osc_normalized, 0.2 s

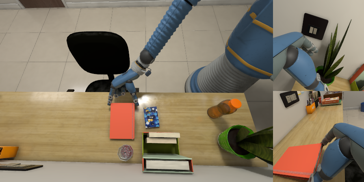R 984 -399 59, 46 45 -77, 70 -71 1, 100, tips 26 -9 199, 26 160 200, 11 72 101, -19 69 90. L 533 133 351, 71 -21 -67, -36 -93 -8, 154, tips 26 17 196, 37 -167 199, 7 -168 200, -22 -169 194. Camera 1067 -156 807, -24 -30 -92, -72 69 -3

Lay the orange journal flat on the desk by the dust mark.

[-0.008, -0.009, -0.071, 0.000, 0.000, 0.000, -0.10, -0.006, -0.009, -0.003, 0.004, -0.008, 0.000, 0.000, 0.000, 0.000, 0.000, 0.000, 0.000, 0.000, 0.000, 0.000, 0.000, 0.000, 0.000, -1.00, 0.000, 0.000, 0.000, 0.000, 0.000, 0.000, 0.000, 0.000, 0.000, 0.000, 0.000, 0.000]
